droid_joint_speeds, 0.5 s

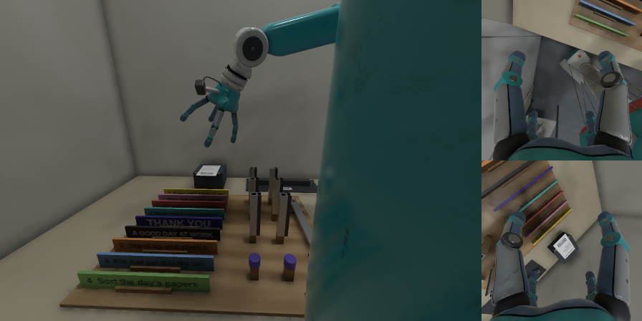R joints 55 110 -58 127 82 -49 94, 430 -444 263, 55 2 -84, 54 -77 33, 126, tips 0 -73 123, 72 0 123, 0 72 123, -72 0 123. L joints 100 27 -65 87 -79 100 -8, 419 6 325, 0 0 -100, 0 -100 0, 126, tips 0 73 123, 73 0 123, 0 -73 123, -73 0 123. Torso joints 460. Base. Head -60 17. Camera 123 -81 318, 48 -83 -30, -87 -50 0

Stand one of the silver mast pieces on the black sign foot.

[-0.04, 0.09, -0.01, -0.02, 0.58, -0.64, -0.08, 0.00, 0.000, 0.000, 0.000, 0.000, 0.000, 0.000, 0.000, 0.000, 0.000, 0.000, 0.000, 0.000, 0.00, 0.00, 0.00, 0.00, 0.00, 0.00, 0.00, 0.00, 0.000, 0.000, 0.000, 0.000, 0.000, 0.000, 0.000, 0.000, 0.000, 0.000, 0.000, 0.000, 0.000, 0.000, 0.000, 0.000, 0.00, 0.00]
